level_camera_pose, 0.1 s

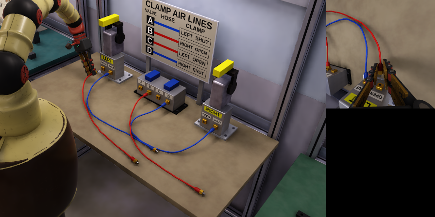R -322 977 1580, 31 92 -26, -74 40 54, 14. Base. Camera 1901, 3 60 80, 100 -5 0
R420744645531592474426540554014 B500500500

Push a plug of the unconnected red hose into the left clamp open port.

R422744648530592474427540555000
